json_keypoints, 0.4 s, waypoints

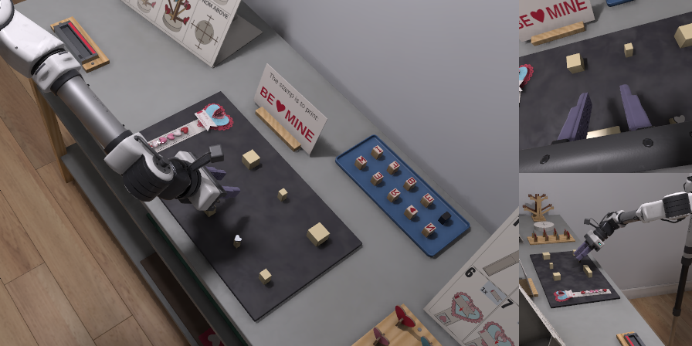R 761 -118 88, 72 -7 -69, -9 -100 1, 38. Base. Camera 330 -573 1040, 43 37 -82, 74 -66 9
{"arm": {"points": [674.6, -108.9, 170.3, 763.8, -88.7, 87.4, 758.5, -146.8, 88.0]}, "base": [0.0, 0.0, 0.000]}

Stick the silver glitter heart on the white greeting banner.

{"arm": {"points": [625.6, -200.0, 163.1, 714.0, -177.6, 79.9, 710.1, -235.7, 80.4]}, "base": [-0.2, 0.0, 0.000]}
